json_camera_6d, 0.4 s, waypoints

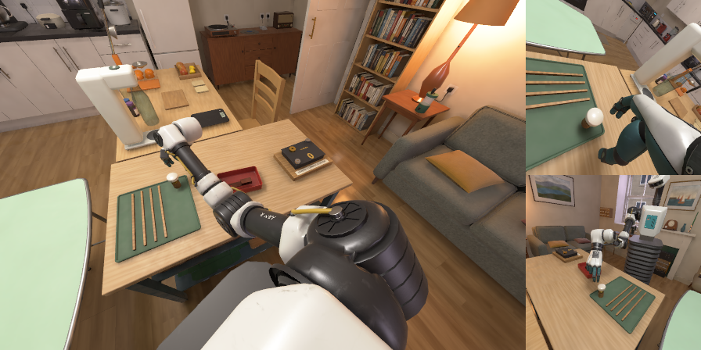R -350 -38 725, -3 64 76, -93 -29 21, 66, tips 15 6 124, 24 87 125, 6 87 125, -10 41 66, -21 39 59. Base. Head -47 48. Camera 1427, 3 -64 -77
{"arm": {"position": [-0.350, -0.038, 0.725], "rotation": [-0.359, 0.707, -0.610, -0.933, -0.292, 0.210], "gripper": 0.066, "thumb": [0.015, 0.006, 0.124], "index": [0.024, 0.087, 0.125], "middle": [0.006, 0.087, 0.125], "ring": [-0.010, 0.041, 0.066], "little": [-0.021, 0.039, 0.059]}, "base": [0.000, 0.000, 0.000], "head": [-0.814, 0.839]}

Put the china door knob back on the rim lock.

{"arm": {"position": [-0.380, -0.034, 0.720], "rotation": [-0.391, 0.700, -0.597, -0.920, -0.318, 0.229], "gripper": 0.066, "thumb": [0.015, 0.007, 0.124], "index": [0.024, 0.087, 0.125], "middle": [0.006, 0.087, 0.125], "ring": [-0.010, 0.041, 0.066], "little": [-0.021, 0.039, 0.059]}, "base": [0.000, 0.000, 0.000], "head": [-0.812, 0.839]}
